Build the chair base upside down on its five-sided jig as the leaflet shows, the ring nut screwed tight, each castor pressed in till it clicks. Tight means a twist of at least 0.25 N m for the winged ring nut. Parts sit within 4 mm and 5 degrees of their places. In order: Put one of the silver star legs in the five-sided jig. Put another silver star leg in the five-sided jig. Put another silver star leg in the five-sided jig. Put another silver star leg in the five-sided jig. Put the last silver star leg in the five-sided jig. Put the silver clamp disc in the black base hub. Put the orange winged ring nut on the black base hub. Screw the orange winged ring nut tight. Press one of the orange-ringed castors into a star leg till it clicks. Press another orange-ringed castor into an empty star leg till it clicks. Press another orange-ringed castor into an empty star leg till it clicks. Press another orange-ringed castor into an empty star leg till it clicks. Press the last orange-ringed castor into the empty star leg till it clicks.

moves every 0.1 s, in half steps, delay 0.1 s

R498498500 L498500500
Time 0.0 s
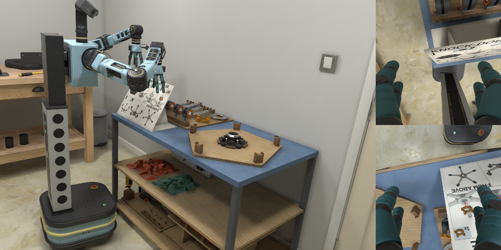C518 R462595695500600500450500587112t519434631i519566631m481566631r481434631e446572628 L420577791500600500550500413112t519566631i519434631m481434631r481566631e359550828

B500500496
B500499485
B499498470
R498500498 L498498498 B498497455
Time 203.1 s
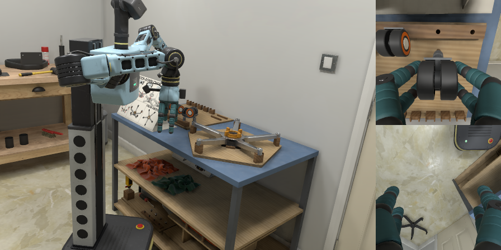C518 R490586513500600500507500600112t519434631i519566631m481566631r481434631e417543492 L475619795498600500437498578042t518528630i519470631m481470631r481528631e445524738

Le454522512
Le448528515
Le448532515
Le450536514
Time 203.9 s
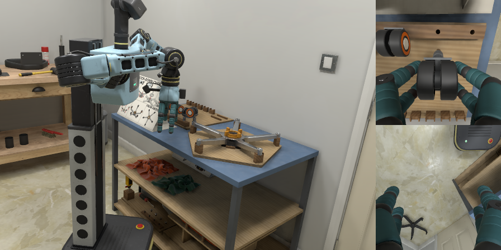C518 R490586513500600500507500600112t519434631i519566631m481566631r481434631e417543492 L475619795498600500437499578042t518528630i519470631m481470631r481528631e431533741

Le463552507
Le470550506
Le470554503
Le476554503
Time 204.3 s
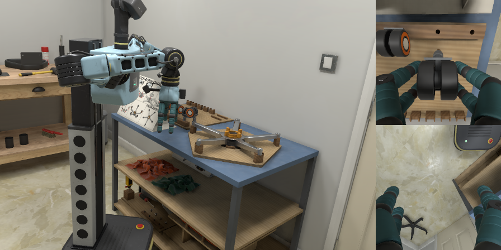C518 R489586513500600500507500600112t519434631i519566631m481566631r481434631e417543492 L475619795498600501437499578042t518528630i519470631m481470631r481528631e425541743

L500498497500502500500e481554504
L505492490500506500500e483538499
L512482481500512500500
L527464459500522500500
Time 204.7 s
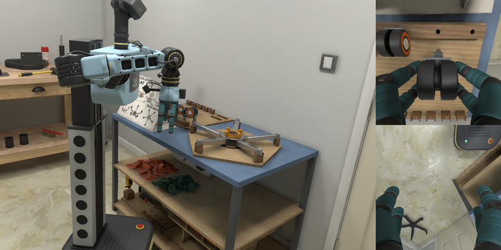C518 R489586513500600500507500600112t519434631i519566631m481566631r481434631e417544492 L476619795498600500438499579042t518528630i519470631m481470631r481528631e422549743

L542448437501534499500
L560438409500548497500
L574436388499560499500
L582444370499570499500e507498502
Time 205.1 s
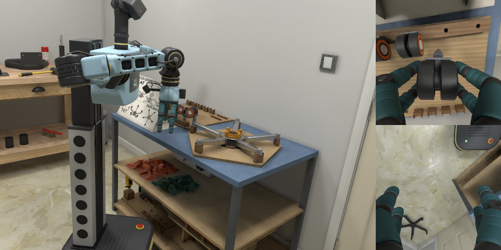C518 R489586513500600500507500600112t519434631i519566631m481566631r481434631e417544492 L481613787499600501451498587042t518528630i519470631m481470631r481528631e420548742

L586456358499578499500e522506507
L587466349499582499500e529510508
L583470345499584499500e542510510
L579472340497586500500e553510511
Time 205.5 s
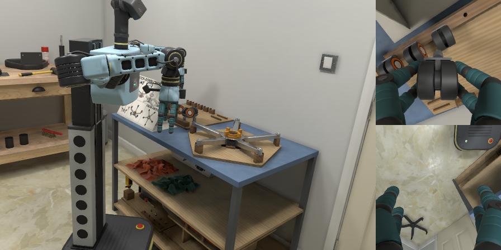C518 R490586513500600500507500600112t519434631i519566631m481566631r481434631e417543492 L495605766500600502489498599042t518528630i519470631m481470631r481528631e422548743

L574474336496586498500e565512511
L568474331496588498500e576514509
L562474331496588498500e585516506
L555474330497588500500
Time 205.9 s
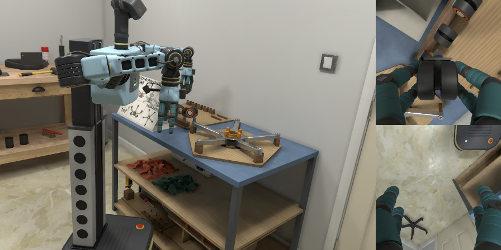C518 R490586513500600500507500600112t519434631i519566631m481566631r481434631e417543492 L508601741501600501536499593042t518528630i519470631m481470631r481528631e431550745

L551476328497588500500
L547478326496588498500
L540484325496588498500
L533490323494588500500e626516468
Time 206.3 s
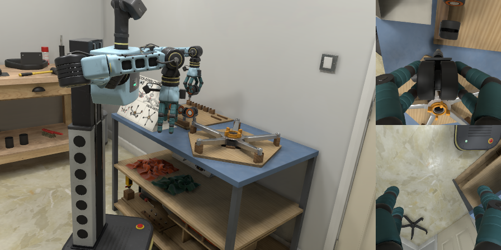C518 R490586513500600500507500600112t519434631i519566631m481566631r481434631e417543492 L517597714501600500575499566042t518528630i519470631m481470631r481528631e447553745

L527498323496588501500e631514456
L521510323496588501500e631516442
L516522322497588500500t500473491i499544478m499543478r499459480e626516433
L508532323497586500500i499544478m499543478r499459480
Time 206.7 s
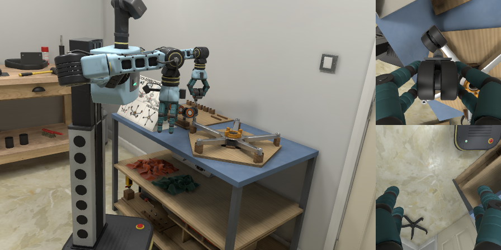C518 R490586513500600500507500600112t519434631i519566631m481566631r481434631e417543492 L523597686500600498597500524042t518528630i519470631m481470631r481528631e468556739

L504540325497584500500i499544478m499543478r499459480
L497544326496584501500i499543478m499543478r499459480
L493546327496582501500i499543478m499543478r499459480
L487546332496580501500i499543478m499543478r499459480
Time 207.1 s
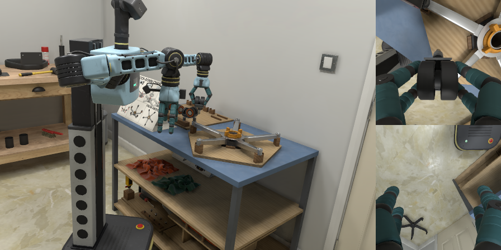C518 R490586513500600500507500600112t519434631i519566631m481566631r481434631e417543492 L524602659498600498597501478042t518528630i519470631m481470631r481528631e487559725

L484544341497574500500i499543478m499543478r499459480
L483542358497566500500i499543478m499543478r499459480
L482538378497558500500i499543478m499543478r499459480
L484536406497544500500i499543478m499543478r499459480
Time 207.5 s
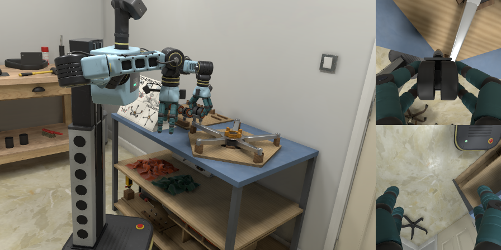C518 R490586513500600500507500600112t519434631i519566631m481566631r481434631e417543492 L523609633497600499580502440042t518528630i519470631m481470631r481528631e500563706

L487534433497532500500i499543478m499543478r498459480
L490528460497520500500i499543478m498543478r498459480
L494522481i498543478m498543478r498459480
L496512493i498543478m498543478r498459480
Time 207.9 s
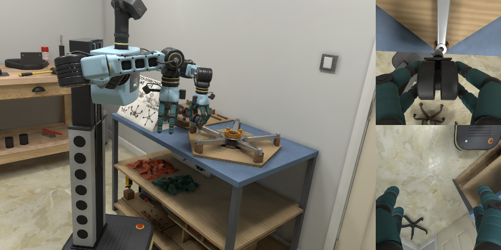C518 R490586513500600500507500600112t519434631i519566631m481566631r481434631e417543492 L521615620496600499566502424042t518528630i519470631m481470631r481528631e504565695

Li498543478m498543478r498459480
Li498543478m498543478r498459480
Li498543478m498543478r498459480
Li498543478m498543478r498459480
Li498543478m498543478r498459480
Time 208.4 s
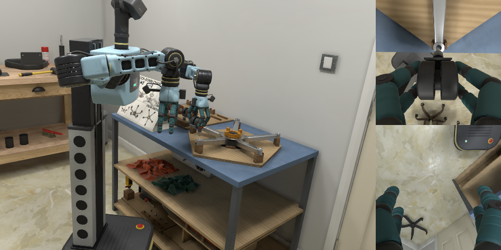C518 R490586513500600500507500600112t519434631i519566631m481566631r481434631e417543492 L521617619496600498564501423042t518528630i519470631m481470631r481528631e504566694

Li498543478m498543478r498459480
Li498543478m498543478r498459480
L498500504i498543478m498543478r498459480
Lt501473491i498543478m498543478r498459480
Li498543478m498543478r498459480
L498498504i498543478m498543478r498459480
Li498543478m498543478r498459480
Li498543477m498543478r498459480
Li498543477m498543478r498459480
Li498543477m498543478r498459480
L499500501i498543478m498543478r498459480
L499504501i498543478m498543478r498459480
L501510501i498543478m498543478r498459480
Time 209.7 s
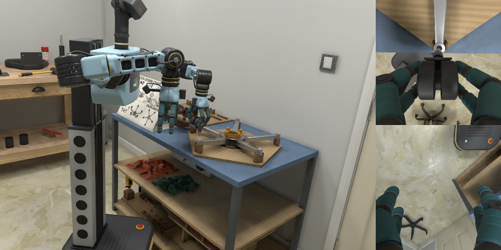C518 R490586513500600500507500600112t519434631i519566631m481566631r481434631e417543492 L521617619496600498564501423042t519528630i519470631m481470631r481529631e504566694

L501514501i498543478m498543478r498459480
L503518503i498543478m498543478r498459480
L500520503i498543478m498543478r498459480
L500522503i498543478m498543478r498459480
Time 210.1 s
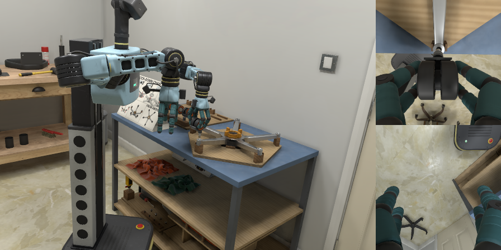C518 R490586513500600500507500600112t519434631i519566631m481566631r481434631e417543492 L522619619496600498564501423042t519528630i519470631m481470631r481529631e503567694

L499518501i498543478m498543478r498459480
L499514501i498543478m498543478r498459480
Li498543478m498543478r498459480
L497504503i498543478m498543478r498459480
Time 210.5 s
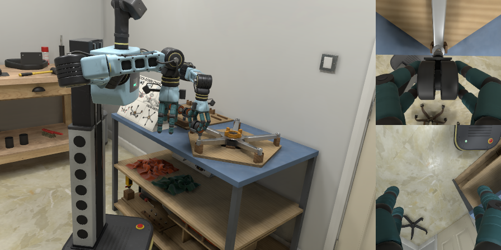C518 R490586513500600500507500600112t519434631i519566631m481566631r481434631e417543492 L522622619496600498564501423042t519528630i519470631m481470631r481529631e503569694

Li498543478m498543478r498459480
Li498543478m498543478r498459480
Li498543478m498543478r498459480
Lt500474492i498543478m498543478r498459480
Li498543478m498543478r498459480
L499502501i498543478m498543478r498459480
L499506501i498543478m498543478r498459480
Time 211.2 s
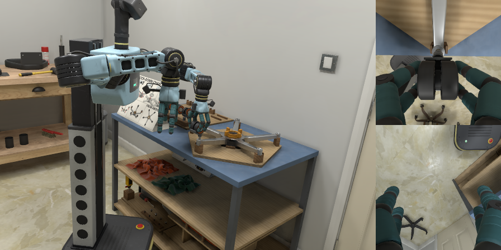C518 R490586513500600500507500600112t519434631i519566631m481566631r481434631e417543492 L522623619496600498564501423042t519528630i519470631m481471631r481529631e503569694

L499512501i498543478m498543478r498459480
L500516503i498543478m498543478r498459480
L500518503i498543478m498543478r498459480
L497518503i498543478m498543478r498459480
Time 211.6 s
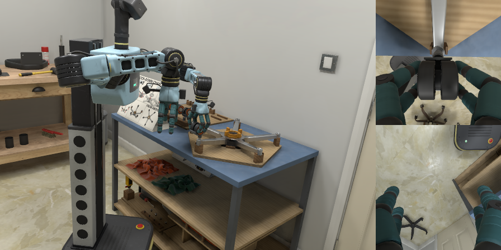C518 R490586513500600500507500600112t519434631i519566631m481566631r481434631e417543492 L522625619496600498564501423042t519528630i519470631m481471631r481529631e503570694

L497514503i498543478m498543478r498459480
L497510503i498543478m498543478r498459480
Li498543478m498542478r498459480
L499508501i498543478m498542478r498459480
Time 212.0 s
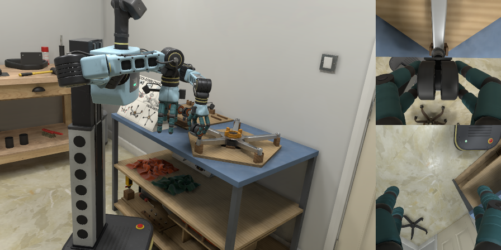C518 R489586513500600500507500600112t519434631i519566631m481566631r481434631e417543492 L522627619496600498564501423042t519529630i519470631m481471631r481529631e503570694

L499504501i499543478m498542478r498459480
L499498501i499543478m499542479r498459480
L499492501i499543478m499542479r498459480
L499488501i499543478m499542479r498459480
Li499543478m499542479r499459480
Li499543478m499542479r499459480
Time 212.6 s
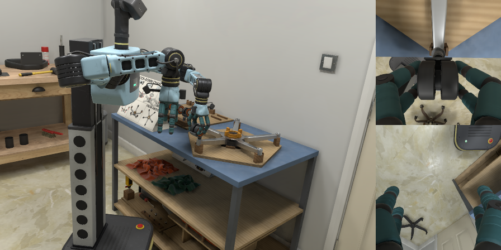C518 R490586513499600500507500600112t519434631i519566631m481566631r481434631e417543492 L522626619496600498564501423042t519529630i519470631m481471631r481529631e503570694

L499488501500500500500i499543478m499542479r499459480
Li499543478m499542479r499459480
Li499543478m499542479r499459480
Li499543478m499542479r499459480
Lt500477494i499539482m498538483r498463484
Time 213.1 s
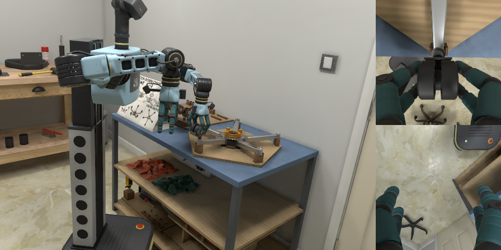C518 R490586513500600500507500600112t519434631i519566631m481566631r481434631e417543492 L522626619496600498564501423042t519529631i519470631m481471631r481529631e503570694

L497492503t500479495i498536484m498535485r498466486
L497494503t500489498i499519495m499519495r499482495
L497496503t500500499i500501500m500501500r500499500
Lt500502500i500498500m500498500r500502500
L497492503t500503500i500496500m500496500r500503500
L497482503t500510500i500490500m500490500r500509500
L499466501t500513500i500488500m500488500r500512500
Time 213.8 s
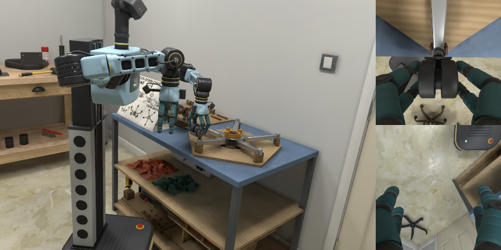C518 R490586513500600500507500600112t519434631i519566631m481566631r481434631e417543492 L522626619496600498564501423048t519532631i519468631m481468631r481532631e503570694

L500450506500498500500t499509500i500492500m500492500r500509500
L502434517500492500500
L507432540500480500500
L513442570500464500500
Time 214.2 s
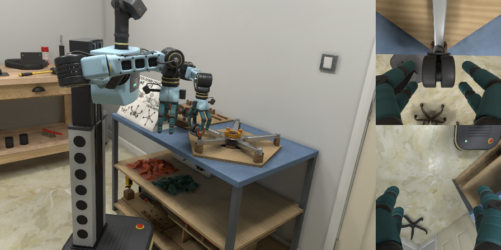C518 R490586513500600500507500600112t519434631i519566631m481566631r481434631e417543492 L522619620496600498565501424068t519542631i519458631m481458631r481542631e503567695

L517458604500446500500
L523478637500430500500
L522490659501416501500
L520498675503408500500e420486623
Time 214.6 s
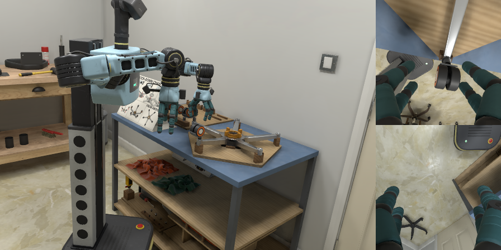C518 R490586513500600500507500600112t519434631i519566631m481566631r481434631e417543492 L525611633498600496582500442068t518542631i519458631m481458631r481542631e499564707

L513500682503404500500e406482619
L505500683503402500500
L497500682503400500500
L491500682503398500500
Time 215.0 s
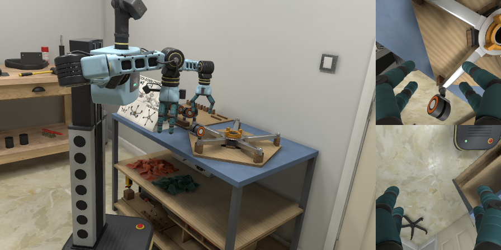C518 R490586513500600500507500600112t519434631i519566631m481566631r481434631e417543492 L528611661500600496599500490068t518542631i519458631m481458631r481542631e485562726

L483500682503398500500
L476500683504398502500
L466502681504398502500
L459502680504398502500
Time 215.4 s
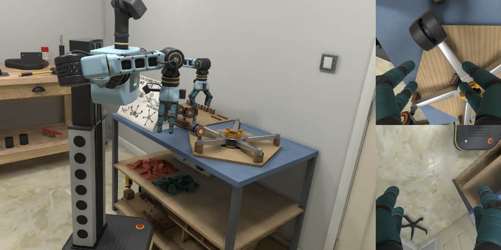C518 R490586513500600500507500600112t519434631i519566631m481566631r481434631e417543492 L526611689502600497590500544068t518542631i519458631m481458631r481542631e465558739

L451506676504398502500
L445510673503398503500
L437514670503398503500e393476511
L430520666501400501500
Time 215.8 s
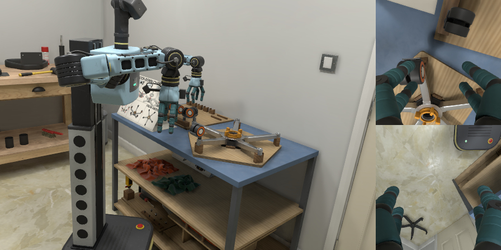C518 R489586513500600500507500600112t519434631i519566631m481566631r481434631e417543492 L519612717502600499553500585068t518542631i519458631m481458631r481542631e446553745

L424522663503402500500
L417524658503404503500
L412524652503408503500
L411522645503412503500
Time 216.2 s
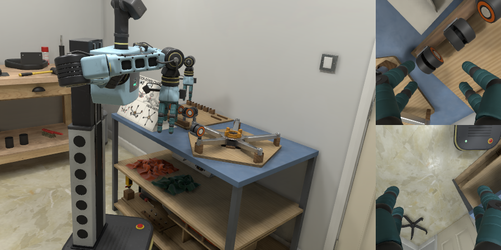C518 R490586513500600500507500600112t519434631i519566631m481566631r481434631e417543492 L507615744501600500500500600068t518542631i519458631m481458631r481542631e431550745

L414522631503420503500e449490489
L420522614501428501500
L434522591501442501500
L449524566501458501500
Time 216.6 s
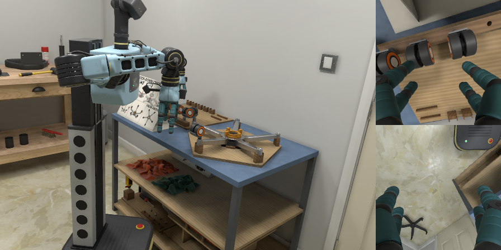C518 R489586513500600500507500600112t519434631i519566631m481566631r481434631e417543492 L494619765500600500456499590068t518542631i519458631m481458631r481542631e423548743

L466524543501472501500
L481520523
L490514509503492500500
hold
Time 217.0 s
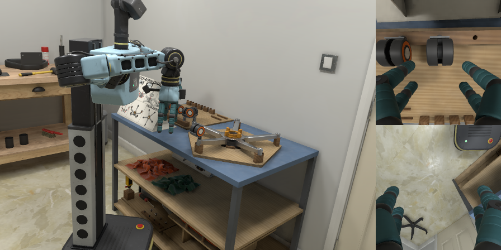C518 R489586513500600500507500600112t519434631i519566631m481566631r481434631e417543492 L487623774499600500439499579068t518542631i519458631m481458631r481542631e421547743

L497502500
hold
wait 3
L500500497
hold
